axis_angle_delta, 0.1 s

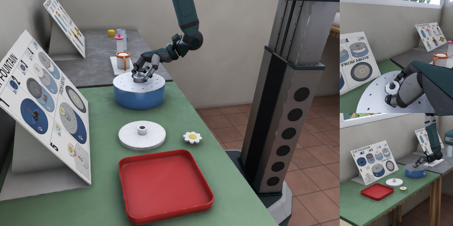R 513 71 91, 51 58 -64, 75 -66 0, 25, tips 15 18 124, 15 72 125, 6 44 74. Camera 520 976 465, -12 -86 -50, -99 11 4

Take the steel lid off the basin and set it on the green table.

position: 0.0 0.0 0.0; rotation: -0.44 -0.29 -0.85 0.1; gripper: 0.9; thumb: 0.1 2.0 -0.4; index: 0.2 -1.7 -0.4; middle: 0.0 0.0 -0.2
